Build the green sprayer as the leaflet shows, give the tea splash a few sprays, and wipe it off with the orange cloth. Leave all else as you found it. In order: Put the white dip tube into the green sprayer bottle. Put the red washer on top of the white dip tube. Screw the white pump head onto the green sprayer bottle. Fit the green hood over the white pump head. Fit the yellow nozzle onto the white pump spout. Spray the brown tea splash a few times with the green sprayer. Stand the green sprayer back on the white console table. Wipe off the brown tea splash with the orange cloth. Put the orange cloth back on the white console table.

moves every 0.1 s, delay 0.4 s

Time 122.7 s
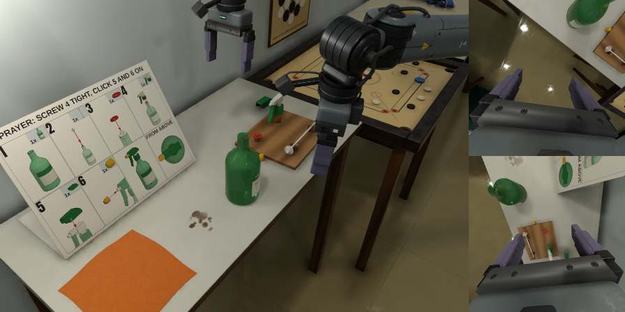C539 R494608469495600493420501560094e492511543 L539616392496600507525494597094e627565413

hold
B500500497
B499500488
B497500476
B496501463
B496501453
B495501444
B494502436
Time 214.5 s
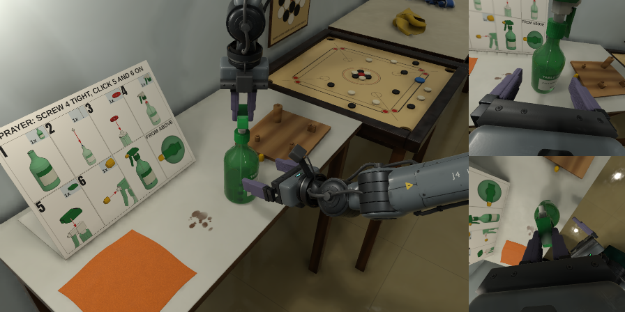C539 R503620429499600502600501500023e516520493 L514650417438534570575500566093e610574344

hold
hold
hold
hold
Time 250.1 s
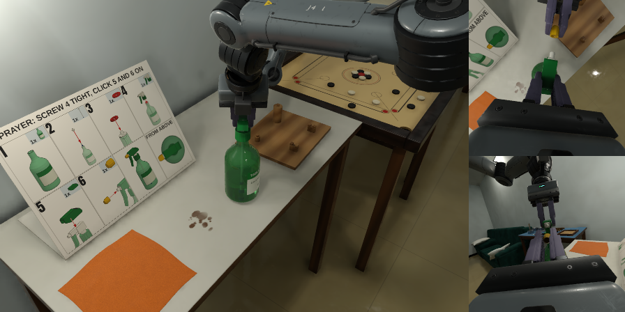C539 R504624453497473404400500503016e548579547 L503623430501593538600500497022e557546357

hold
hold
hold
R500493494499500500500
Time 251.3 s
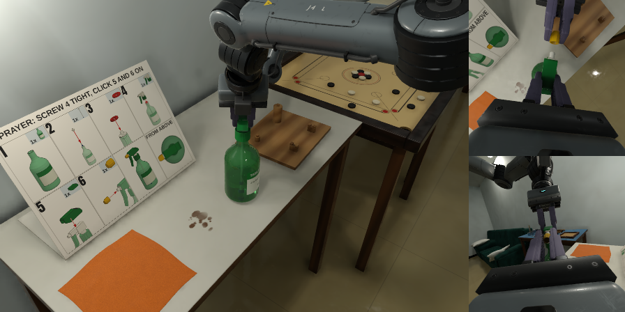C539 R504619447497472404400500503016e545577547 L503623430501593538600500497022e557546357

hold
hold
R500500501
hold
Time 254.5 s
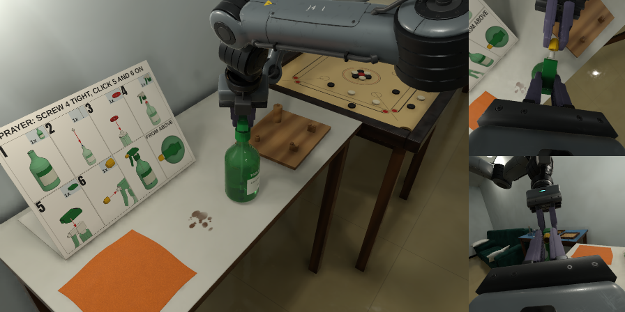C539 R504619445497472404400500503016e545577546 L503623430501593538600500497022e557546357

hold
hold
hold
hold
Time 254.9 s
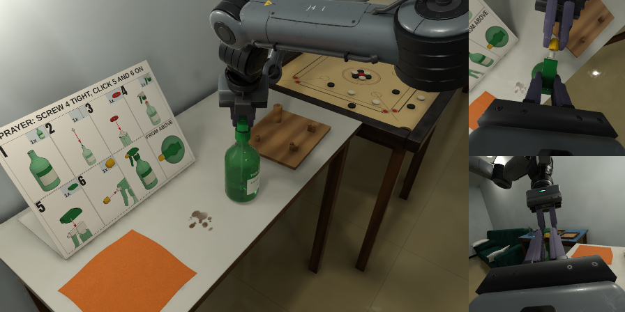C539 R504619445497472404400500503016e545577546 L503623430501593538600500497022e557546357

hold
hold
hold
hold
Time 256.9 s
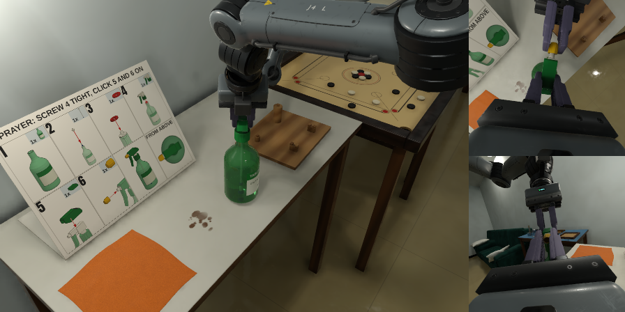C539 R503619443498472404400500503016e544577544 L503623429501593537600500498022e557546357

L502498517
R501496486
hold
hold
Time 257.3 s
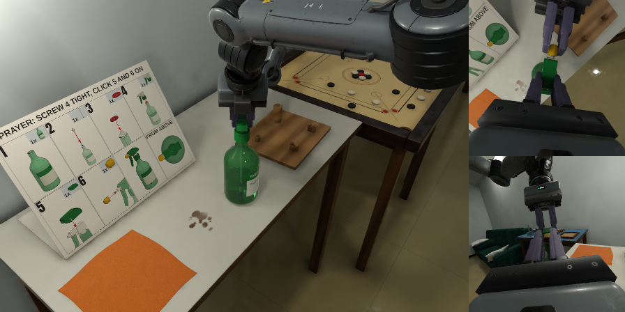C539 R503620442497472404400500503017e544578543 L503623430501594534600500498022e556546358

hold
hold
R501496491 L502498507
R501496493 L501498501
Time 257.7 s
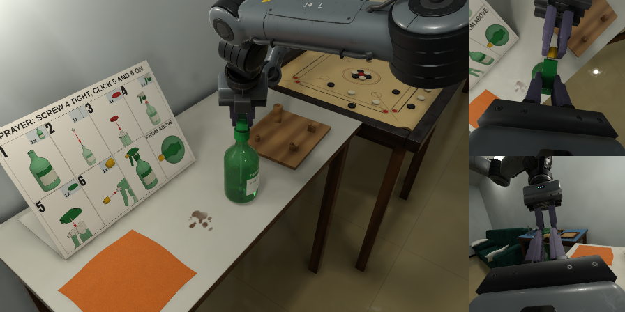C539 R503620442497472404400500503016e544578543 L503623430501594535600500498022e556546358

R501497496 L501499498
R500498499 L501499497
hold
hold
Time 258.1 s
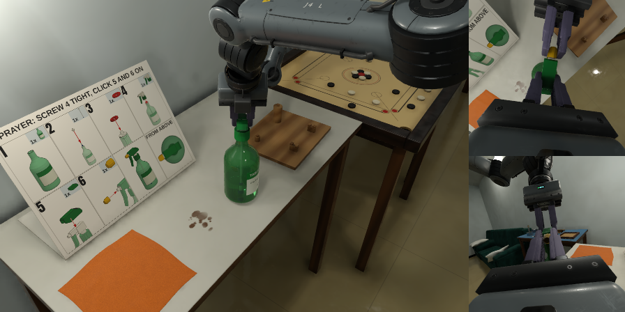C539 R503620442497472404400500503016e544578543 L503623430501593536600500498022e556546358

hold
hold
hold
hold
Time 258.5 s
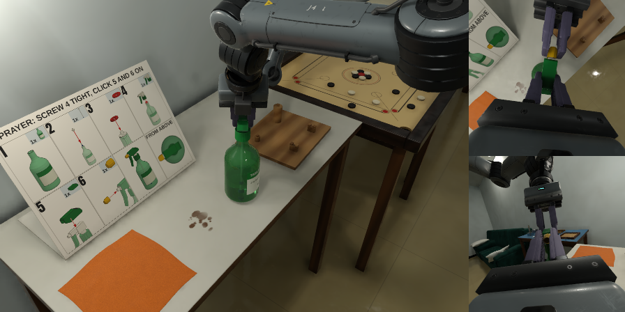C539 R504619441498472404400500503016e544577543 L503623429501592538600500497022e557546357

hold
hold
hold
hold
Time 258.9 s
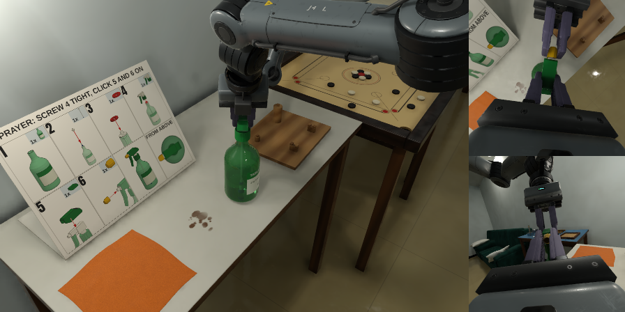C539 R504619441498472404400500502016e544577543 L503623429501592538600500497022e557546357

hold
hold
hold
hold
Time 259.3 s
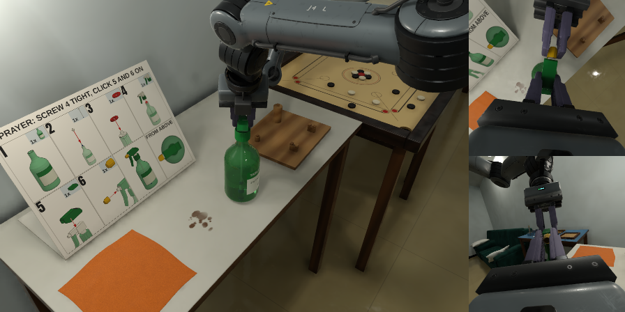C539 R504619441498472404400500502016e544577543 L503623429501592538600500497022e557546356

hold
hold
hold
hold
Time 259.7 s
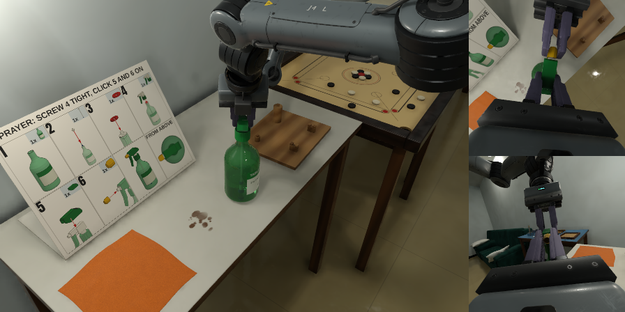C539 R504619441498472404400500502016e544577543 L503623429501592538600500497022e557546356

R499500501499500500529
hold
hold
hold
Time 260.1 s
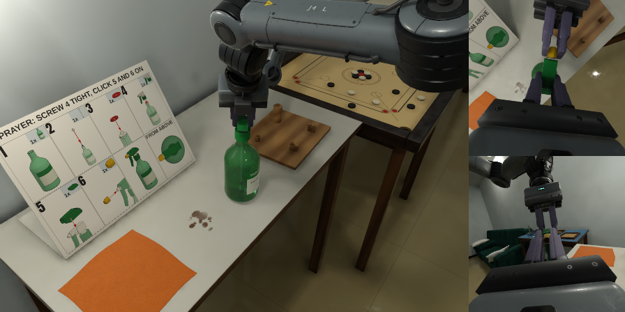C539 R504619441498472404400500502016e544577543 L503623429501592538600500497022e557546356

R500500501
hold
R500500502
R501500512
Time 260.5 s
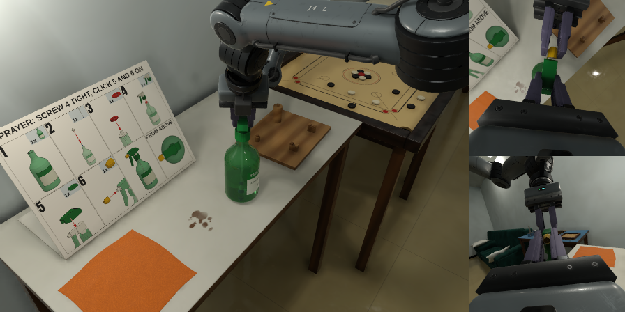C539 R503619441498471404400500502026e544578543 L503623429501593538600500497022e557546356

R501500523 L499499501
R501500529 L499499502
R500500527
R500500515
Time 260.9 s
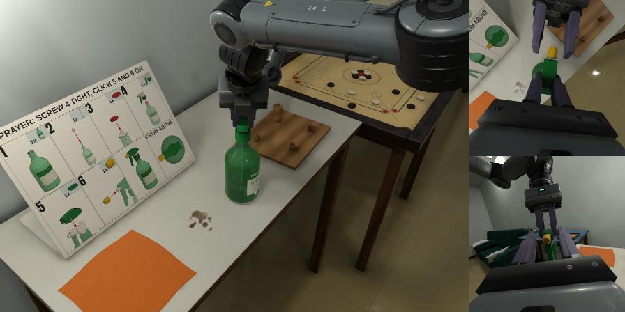C539 R503619442498471404400500502045e545578545 L503623429501593538600500497022e557546357

R500499504
hold
hold
hold
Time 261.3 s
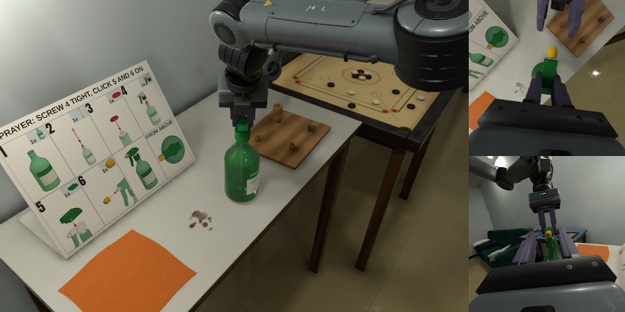C539 R504619453497472404400500503045e546576551 L503623430501593538600500497022e557546357

hold
L500499500
hold
hold
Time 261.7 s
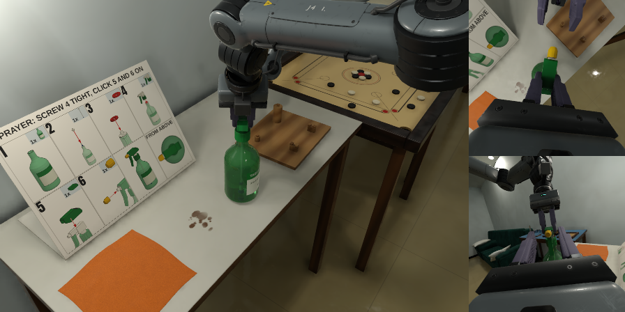C539 R504619454498471404400500502045e546576551 L503623430501593538600500497022e557546357

hold
hold
hold
hold
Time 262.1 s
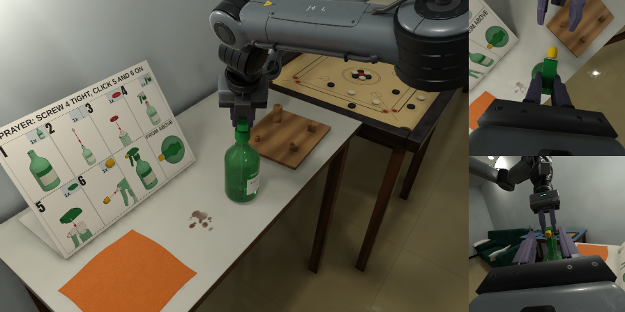C539 R504619454498471404400500502045e546576551 L503623430501593538600500497022e557546357

hold
hold
hold
hold
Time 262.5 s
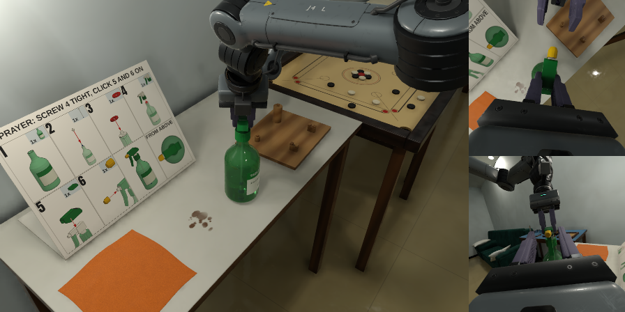C539 R504619454498471404400500502045e546576551 L503623430501593538600500497022e557546357

hold
hold
hold
hold
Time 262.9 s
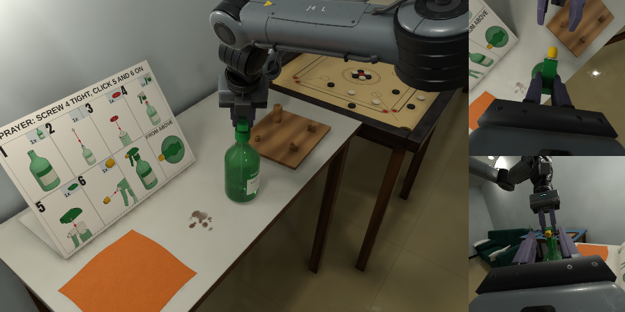C539 R504619454498471404400500502045e546576551 L503623430501593538600500497022e557546357

hold
hold
hold
hold
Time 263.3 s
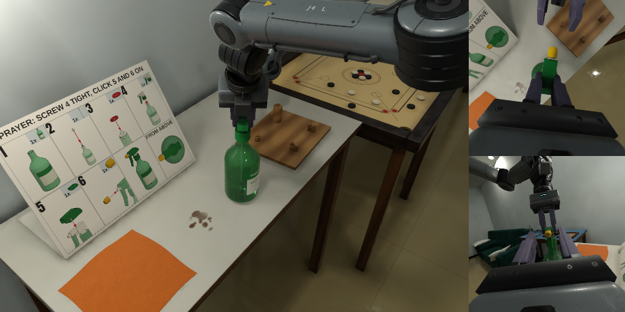C539 R504619454498471404400500502045e546576551 L503623430501593538600500497022e557546357

hold
hold
hold
hold
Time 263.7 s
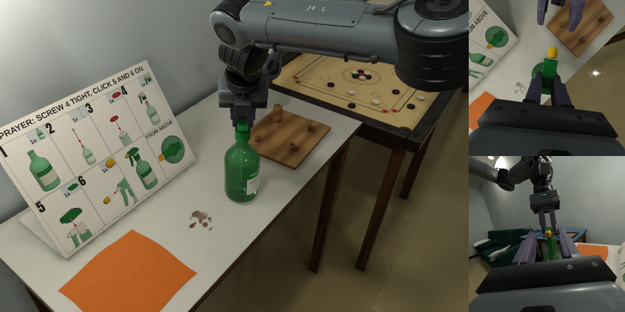C539 R504619454498471404400500502045e546576551 L503623430501593538600500497022e557546357

hold
hold
hold
hold
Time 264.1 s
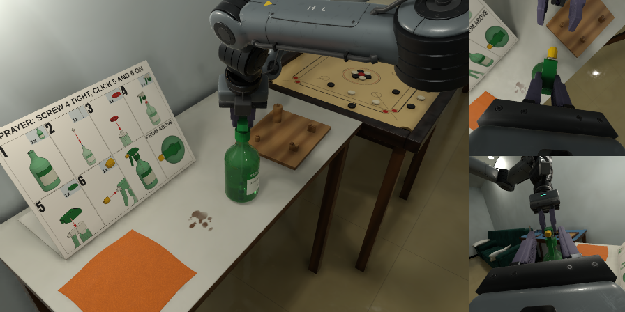C539 R504619454498471404400500502045e546576551 L503623430501593538600500497022e557546357

hold
hold
hold
hold
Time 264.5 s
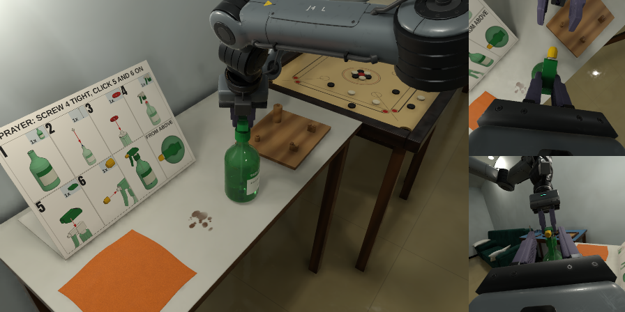C539 R504619454498471404400500502045e546576551 L503623430501593538600500497022e557546357

hold
hold
hold
hold
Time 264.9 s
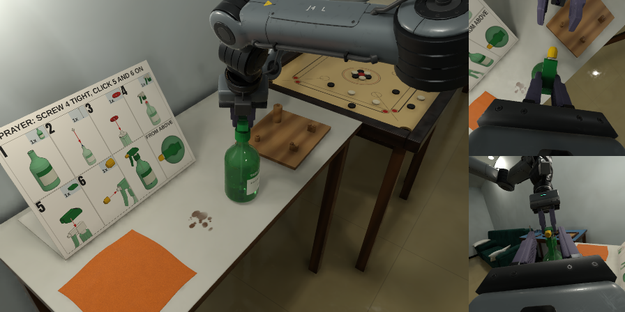C539 R504619454498471404400500502045e546576551 L503623430501593538600500497022e557546357

hold
hold
hold
hold
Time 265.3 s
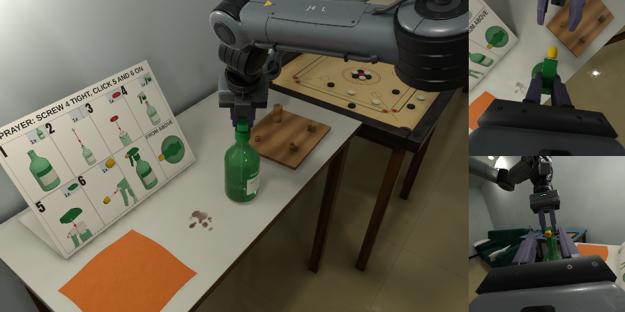C539 R504619454498471404400500502045e546576551 L503623430501593538600500497022e557546357

hold
hold
hold
hold
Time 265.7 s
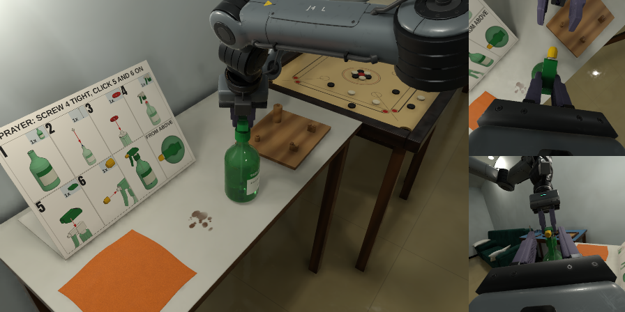C539 R504619454498471404400500502045e546576551 L503623430501593538600500497022e557546357

hold
hold
hold
hold
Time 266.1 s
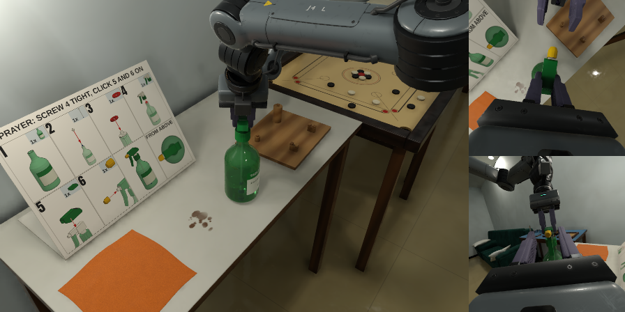C539 R504619454498471404400500502045e546576551 L503623430501593538600500497022e557546357

hold
hold
hold
hold
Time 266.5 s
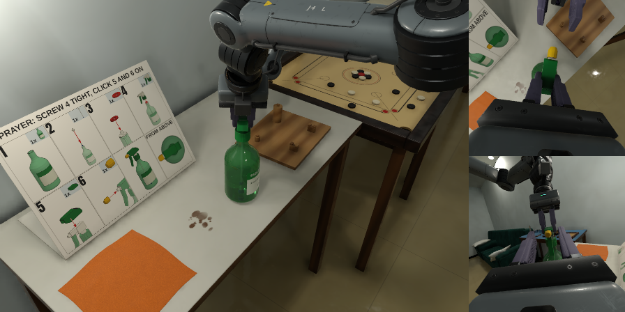C539 R504619454498471404400500502045e546576551 L503623430501593538600500497022e557546357

hold
hold
hold
hold
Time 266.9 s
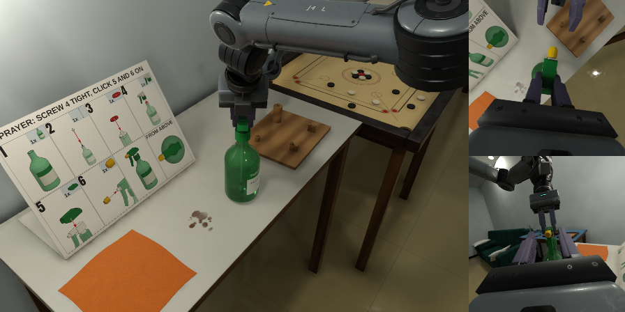C539 R504619454498471404400500502045e546576551 L503623430501593538600500497022e557546357

hold
hold
hold
hold
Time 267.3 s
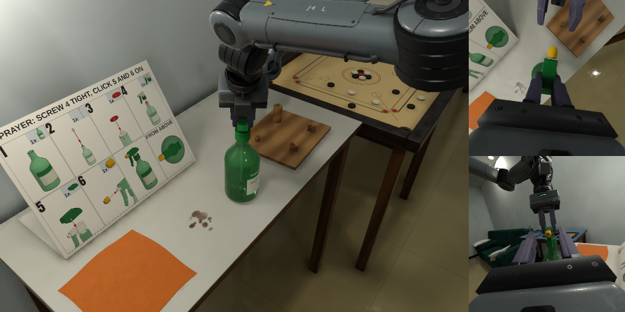C539 R504619454498471404400500502045e546576551 L503623430501593538600500497022e557546357

hold
hold
hold
hold
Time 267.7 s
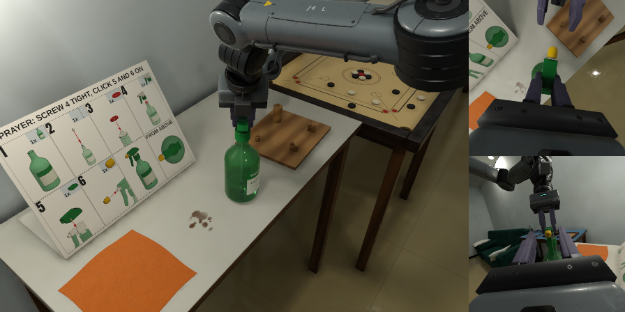C539 R504619454498471404400500502045e546576551 L503623430501593538600500497022e557546357

hold
hold
hold
hold
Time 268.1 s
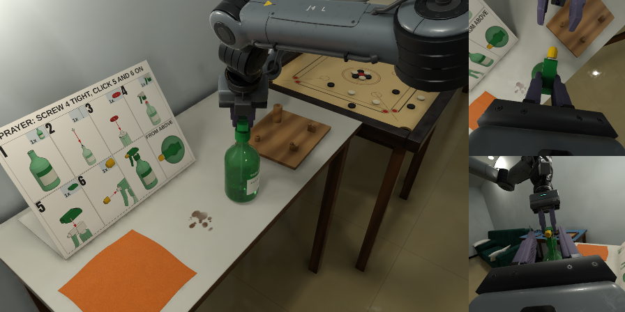C539 R504619454498471404400500502045e546576551 L503623430501593538600500497022e557546357

hold
hold
hold
hold
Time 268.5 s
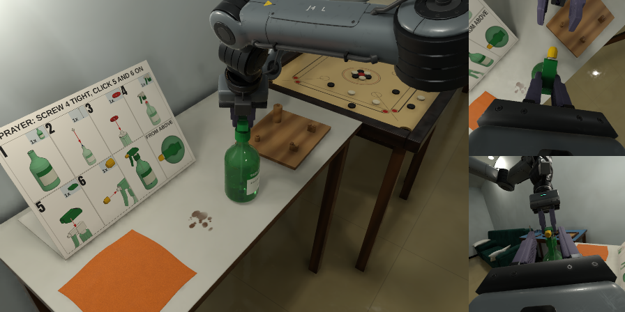C539 R504619454498471404400500502045e546576551 L503623430501593538600500497022e557546357

hold
hold
hold
hold
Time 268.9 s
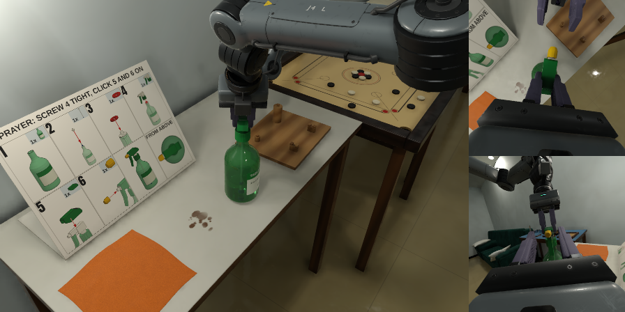C539 R504619454498471404400500502045e546576551 L503623430501593538600500497022e557546357

hold
hold
hold
hold
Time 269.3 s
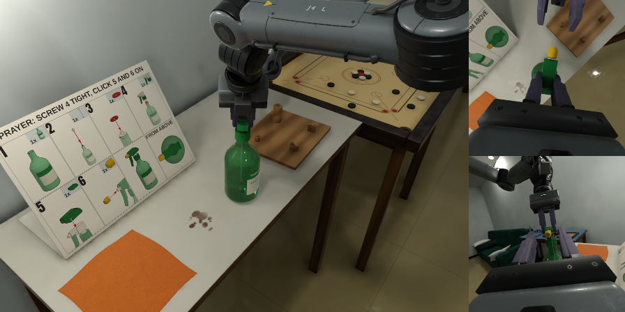C539 R504619454498471404400500502045e546576551 L503623430501593538600500497022e557546357

hold
hold
hold
hold
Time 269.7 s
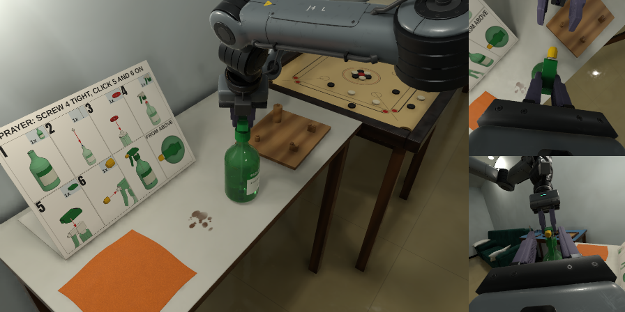C539 R504619454498471404400500502045e546576551 L503623430501593538600500497022e557546357

hold
hold
hold
hold
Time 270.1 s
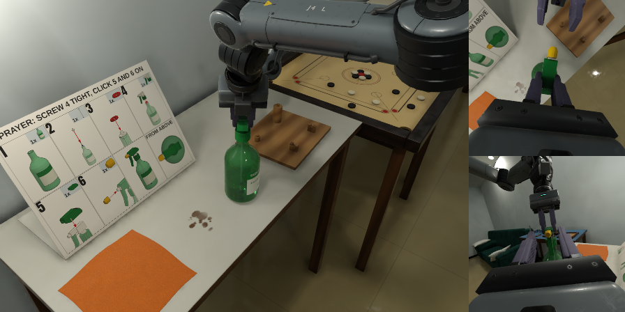C539 R504619454498471404400500502045e546576551 L503623430501593538600500497022e557546357

hold
hold
hold
hold
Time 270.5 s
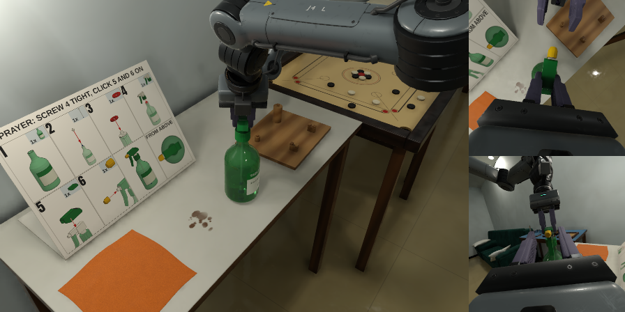C539 R504619454498471404400500502045e546576551 L503623430501593538600500497022e557546357

hold
hold
hold
hold
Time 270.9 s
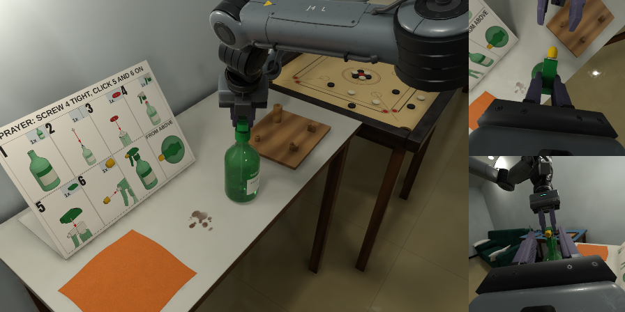C539 R504619454498471404400500502045e546576551 L503623430501593538600500497022e557546357

hold
hold
hold
hold
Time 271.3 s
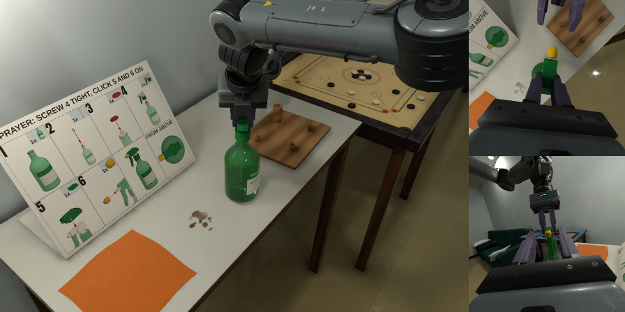C539 R504619454498471404400500502045e546576551 L503623430501593538600500497022e557546357

hold
hold
hold
hold
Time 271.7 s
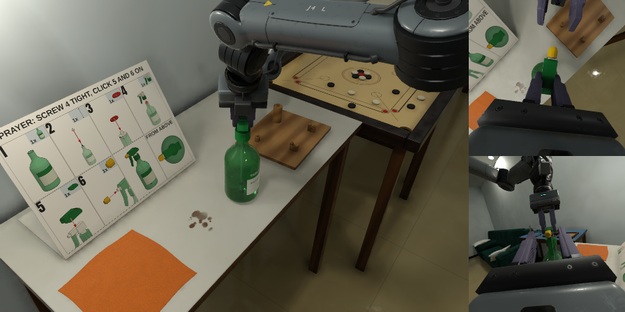C539 R504619454498471404400500502045e546576551 L503623430501593538600500497022e557546357

hold
hold
hold
hold
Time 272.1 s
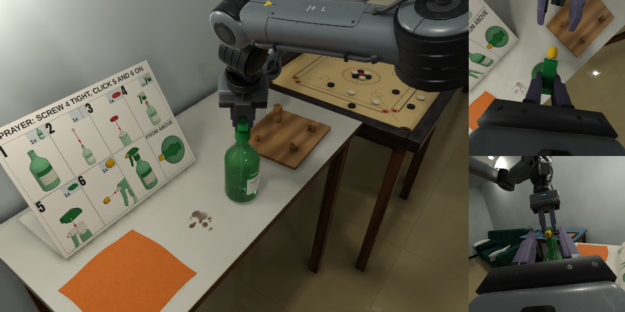C539 R504619454498471404400500502045e546576551 L503623430501593538600500497022e557546357

hold
hold
hold
hold
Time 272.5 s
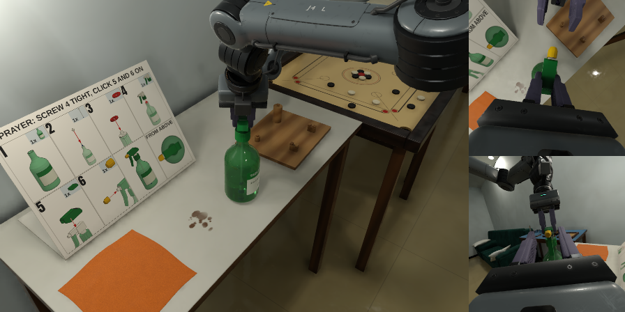C539 R504619454498471404400500502045e546576551 L503623430501593538600500497022e557546357

hold
hold
hold
hold
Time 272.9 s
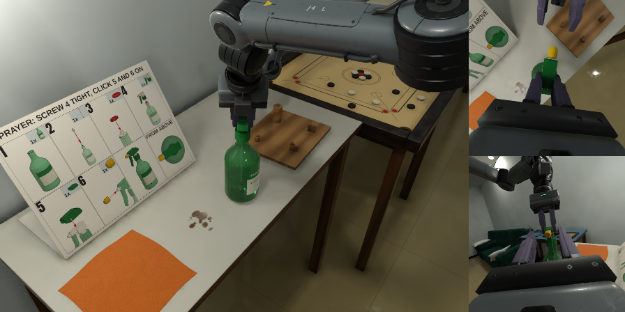C539 R504619454498471404400500502045e546576551 L503623430501593538600500497022e557546357

hold
hold
hold
hold
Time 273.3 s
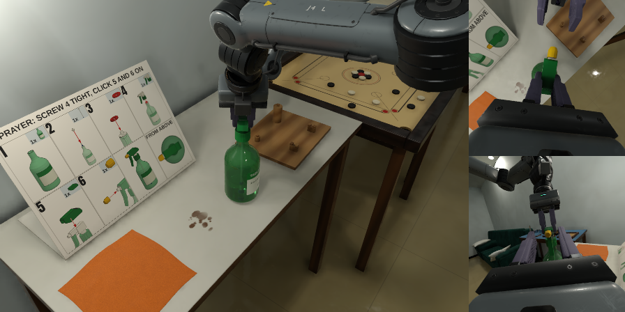C539 R504619454498471404400500502045e546576551 L503623430501593538600500497022e557546357

hold
hold
hold
hold
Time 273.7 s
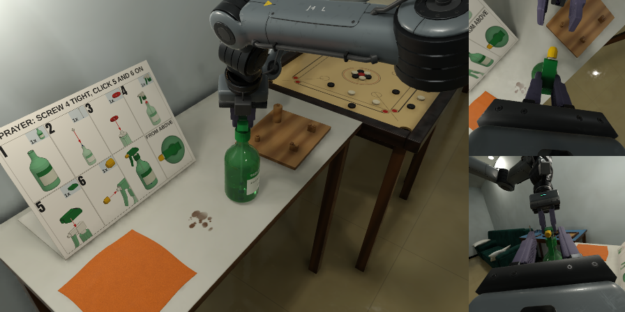C539 R504619454498471404400500502045e546576551 L503623430501593538600500497022e557546357

hold
hold
hold
hold
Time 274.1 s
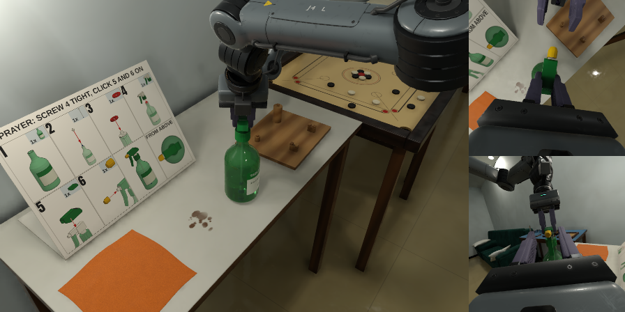C539 R504619454498471404400500502045e546576551 L503623430501593538600500497022e557546357

hold
hold
hold
hold
